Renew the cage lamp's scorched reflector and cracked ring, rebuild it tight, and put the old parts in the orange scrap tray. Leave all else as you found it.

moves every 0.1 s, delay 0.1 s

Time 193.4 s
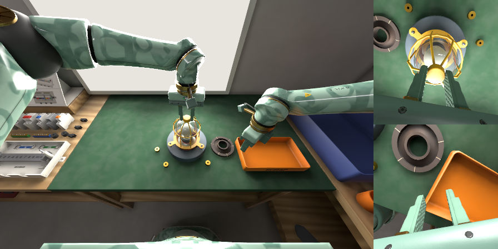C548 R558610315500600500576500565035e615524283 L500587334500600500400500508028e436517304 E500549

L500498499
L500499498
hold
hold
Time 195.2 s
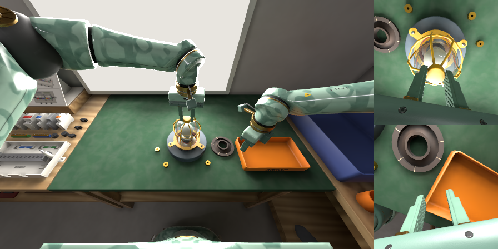C548 R558610315500600500576500565035e615524283 L500588334500600500400500508028e435517304 E500549

hold
hold
L500501500
hold
hold
hold
L500501500500500500522
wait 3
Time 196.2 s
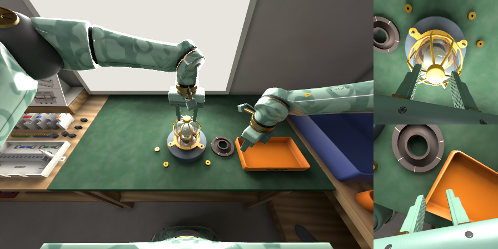C548 R558610315500600500576500565035e615524283 L500588334500600500400500508050e435517304 E500549

hold
hold
L499487499500498500500
L497475497500495500500
L489475487498488500500
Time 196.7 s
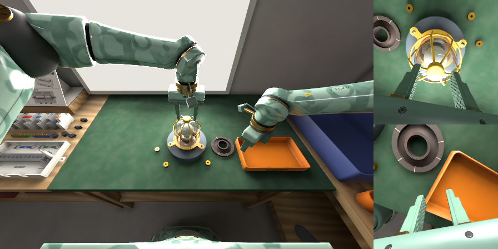C548 R558610315500600500576500565035e615524283 L499585333500600500400500506050e435516304 E500549

L480482478495480500500
L474496474493473499500
L473509472493467498485
L475517474493465497500e461511494
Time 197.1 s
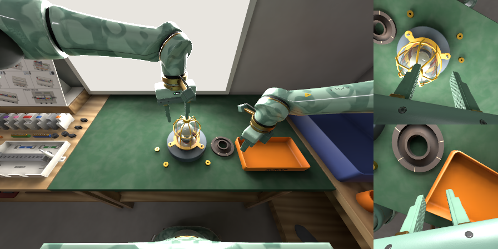C548 R558610315500600500576500565035e615524283 L491580324503600493404501472050e425512301 E500549

L479520477492465496500
L483521479493465496500
R498501499 L485522482494465495500
R490503496501498502500 L486523484495465494500
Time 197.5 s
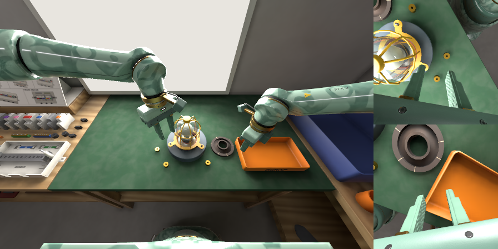C548 R558610316500600500576500565035e614524284 L481590314517598488437501422035e405521298 E500549

R480505493503496503500 L487524485496465494500
R470508491507491506500 L489526486497465493500
R462511490510486510500 L490528488498465492500
R456515489512483514500 L491532490499464493500
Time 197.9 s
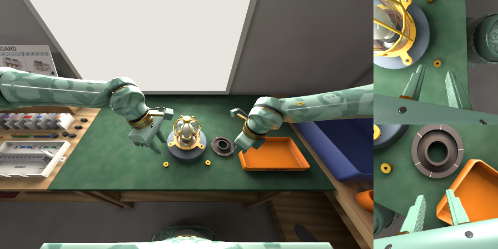C548 R548613313493599507569500573035e613526286 L477601309530595494479501402035e394530293 E500549

R454516489512481516500 L494535492500466493500
R457517489510482516500 L499539494501469493500
R462518491508485514500 L502540497501472494500
R473517495505490509500 L504532501501480496500e502527499
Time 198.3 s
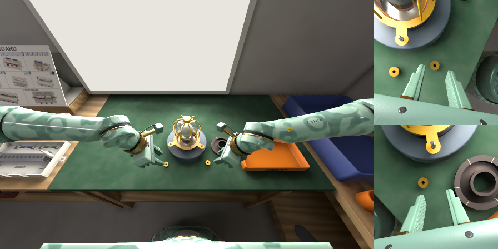C548 R527621308465592518546500589035e611539289 L475619306539591514533500406035e386547286 E500549

R483515498503495505500 L505523502501489498500e505518503
R492508500501498503500 L504512502501495499500
R497502500
hold
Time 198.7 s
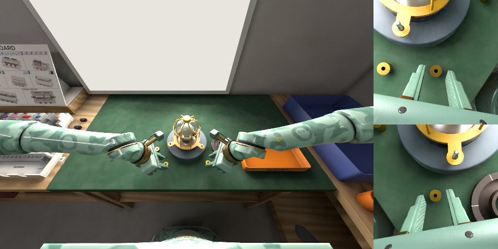C548 R522625307460590518541500591035e609544290 L477625306540590519543500410035e387552286 E500549

hold
R500505499 L501506500
R500511499e496505502 L502511500
R499512500 L503511500
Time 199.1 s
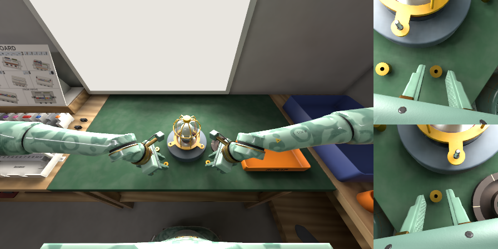C548 R522627307460590518541500591035e608545291 L477627307540590519543500410035e388554286 E500549

R497509501 L502509501
R498505500 L502506500
hold
hold
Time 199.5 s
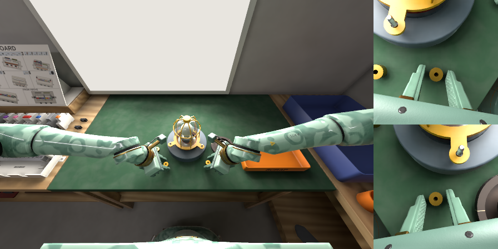C548 R521630307460590518541500591035e607547292 L478630307540590519543500410035e389555287 E500549

hold
R500500500500500500465 L500499500500500500465
hold
hold
hold
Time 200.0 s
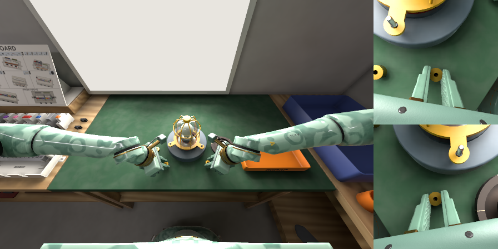C548 R521630307460590518541500591019e607547292 L478630307540590519543500410019e389555287 E500549

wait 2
R500491500500497500500 L500491501500496500500
R500481501500494500500 L500482504500491500500
R500475506500486499500 L502478507500482500500
R500473510500478499500 L503478510500473500500
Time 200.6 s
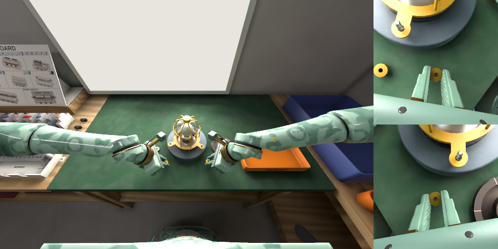C548 R521625308459590515535500594019e607540292 L478625308538590523552500415019e389554288 E500549

R500474516500473499500 L503479513500468501500e516497513
R501477520500470500500 L503480514500466501500e521495517
R501481522500471500500 L503481515501467500500e524496517
R499485522500474500500 L503482516501469500500e525494517
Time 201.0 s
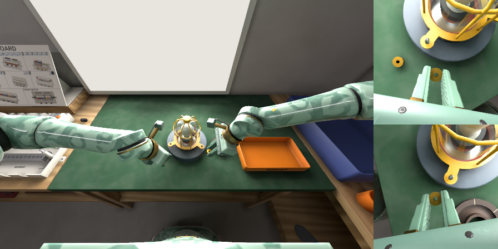C548 R522615316457590498494500600019e603529294 L479616314523590537586500449019e397553294 E500549

R496493517500481500500 L503489515500476501500e522494514
R495501512500489500500 L504496513500485501500e517493511
R496502506500495500500 L502498507501493500500e509495506
hold
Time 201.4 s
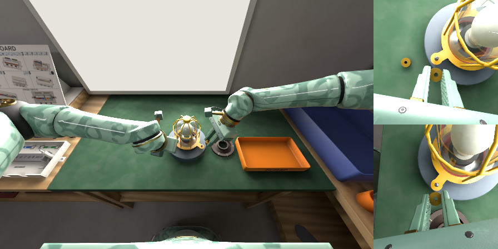C548 R520612322458590487471500596019e599531297 L481612320510590542597500477019e404550298 E500549

R500499499 L500499499
hold
hold
L500500500
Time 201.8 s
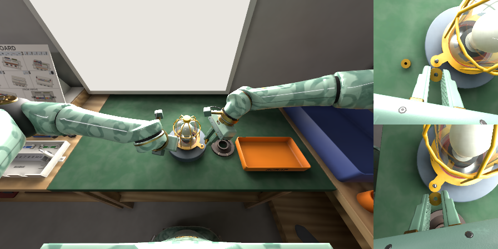C548 R520612323458590487469500595019e599531297 L481612320509590543598500479019e404550298 E500549

hold
L500500500
hold
L500499500
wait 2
R493499498 L501500507
R486499496 L502500513
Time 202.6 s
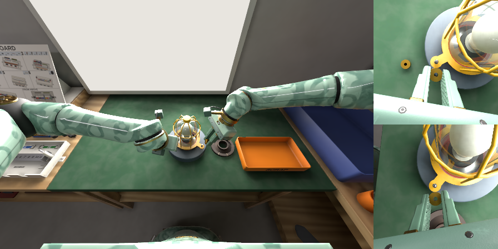C548 R520612323458590487470500595019e598531297 L481612321509590543598500478019e404550299 E500549

R486501496 L502501513
R491502497 L502502509
R496504498 L502504504
R499505498 L501505500
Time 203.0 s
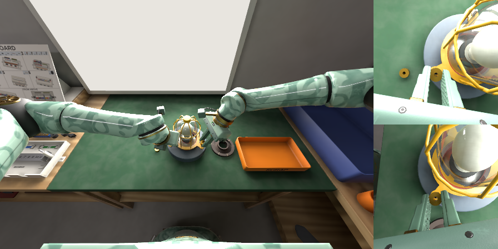C548 R515613321459590487469500595019e595531299 L482613326509590543598500478019e405551299 E500549

L500504499
R500501500
R500500500
hold
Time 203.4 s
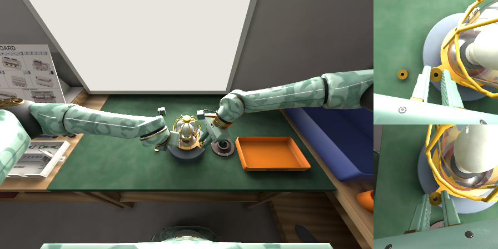C548 R515614321458590487470500595019e595532299 L482614326509590543598500478019e406552299 E500549

hold
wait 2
L500498499
hold
hold
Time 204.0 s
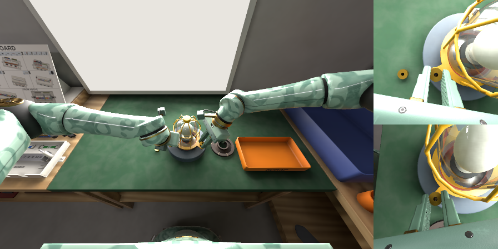C548 R514614321458590487470500595019e595532299 L482614326509590543598500478019e405551299 E500549

hold
R500504499 L500504499
R500507499500502500500 L500508499500502500500
R500504500500513501500 L500505500500513500500
R499499500500525501500 L500500499499525500500
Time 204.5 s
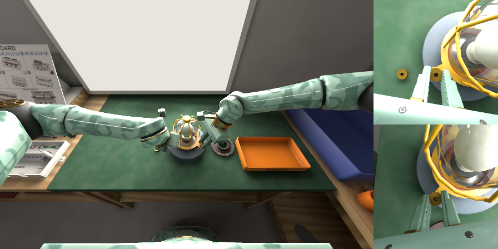C548 R515616321458590488471500596019e595533299 L482616326510590543597500477019e405553298 E500549

R499499500500532500500 L500499499500532500500
R499499500500535501500e503492497 L500499499500536500500
R499499500500537501500 L500499499500538500500
R499499499500538501500 L500499499500538500500
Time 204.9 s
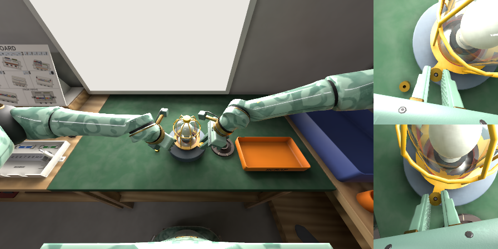C548 R515617321458590510523500597019e597530298 L482616326530590532573500431019e396551293 E500549

R499499499500541501500 L500499499500540500500
R499499499500542501500 L499499499500542500500
R498498500501543501500 L499499499500543500500
R498498500501544502500e476510512 L499499500500543500500
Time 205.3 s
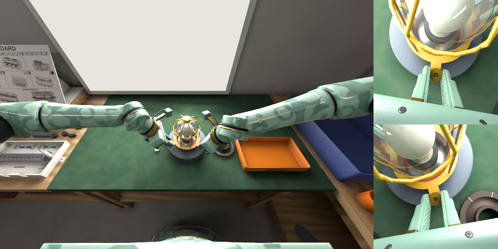C548 R515617321470590531570499571019e596534299 L482616325542590511527500404019e394548293 E500549

R498498499501541502500 L499499500501541500500
R498498499500535501500 L499499500501536500500
R498498499500526501500 L499498501501527500500
R498498499500513501500 L499498501501513500500
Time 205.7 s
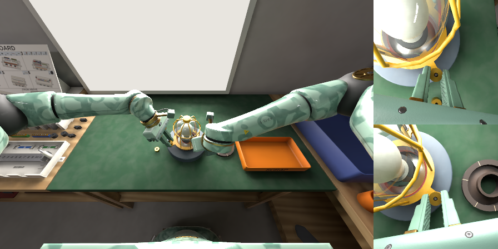C549 R515616321493590543598499518019e585537304 L482616325541590485466499406019e400546297 E500549

R498498499500504501510 L500498501501503500510
hold
hold
hold
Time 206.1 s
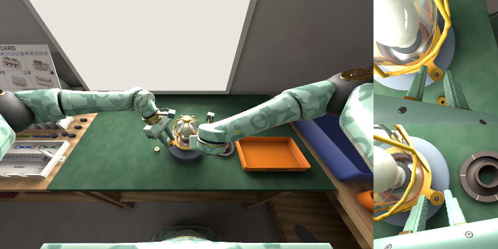C548 R515616322498590544600500506029e582538305 L482616325539590481456500410029e402545298 E500549

hold
hold
hold
R501500500500487500500 L499500499500487500500
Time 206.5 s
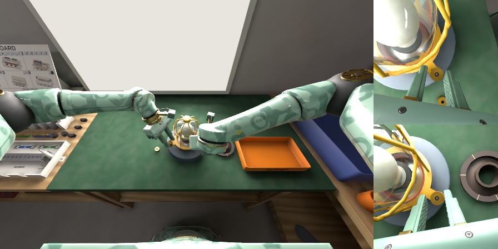C548 R515616321497590544600500506029e582538305 L482616325539590481456500410029e402545298 E500549

R502500500500473500500 L500500499500474500500
R502499500500464500500e527491489 L500500499500465500500
R500499499500459499500 L500500500500459500500
R499500499500456499500 L500500500500456500500
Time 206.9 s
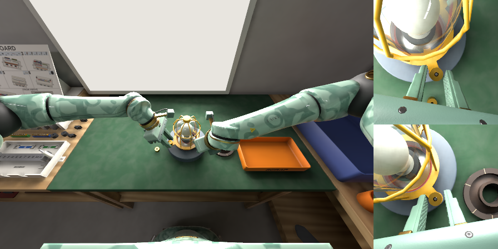C548 R515616322479590539588500547029e590537302 L482616325543590498496500400029e397546295 E500549

R500500499499456500500 L500499500500455500500
R500500499499457500500 L500499500500457500500
R500499499500459500500 L500500500500459500500
R499499500500462500500 L500500501500461500500
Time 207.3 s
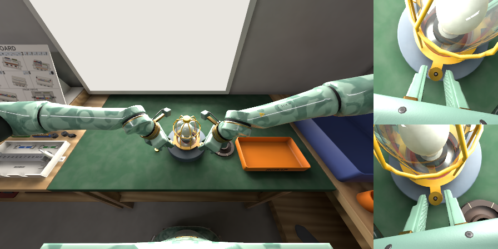C548 R515616321459590515534500594029e597529298 L482616325533590527564500423029e395548294 E500549

R499499500500464500500 L500499501501463500500e516505509
R499499499500465499500e499513502 L500499501501465500500
R500500497499467499500 L499500501500467500500
R500500497499477500471 L500500500500478500471
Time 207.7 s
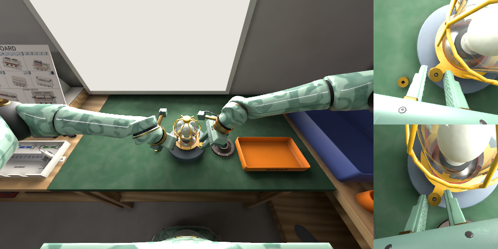C548 R514616321457590495488500599029e596531299 L482616326518590540592500461029e401550297 E500549

R499499499500502501500 L500499499500503500500
R499498500501524500500 L500498499500524500500
R500498500501534500500e508494495 L500498499500534500500
R500498500500537501500 L500499499500538500500
